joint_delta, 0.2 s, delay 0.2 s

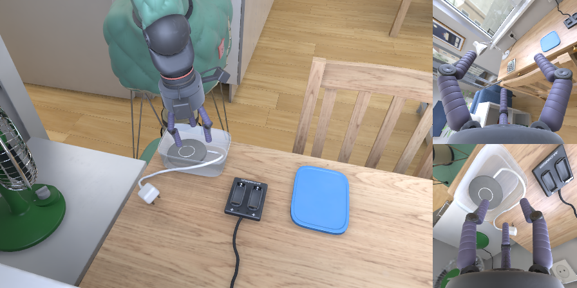R joints 60 10 8 135 -13 8 51, 220 -444 120, 13 6 -99, 98 -18 11, 62. L joints 10 18 29 102 84 66 5, 526 20 361, 29 -96 -7, -89 -24 -38, 102. Torso joints 254. Camera 417 -962 631, -19 69 -70, 96 27 0

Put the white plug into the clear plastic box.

R600496506467949544066500
